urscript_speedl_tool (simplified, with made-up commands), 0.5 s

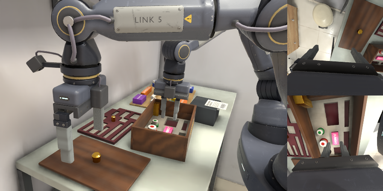R 106 325 683, 0 100 -1, 95 0 -32, 30. L -105 240 379, 0 100 0, 26 0 96, 110. Base. Camera 416, 2 35 94, 100 -5 0

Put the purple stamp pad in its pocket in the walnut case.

right: speedl(in_tool([0.151, -0.112, -0.063, 0.00, 0.02, 0.02]), a=5)
right: rq_move(115)
left: speedl(in_tool([0.000, 0.001, 0.000, 0.00, 0.00, 0.00]), a=5)
left: rq_move(0)
set_base([0.000, 0.000, 0.000])
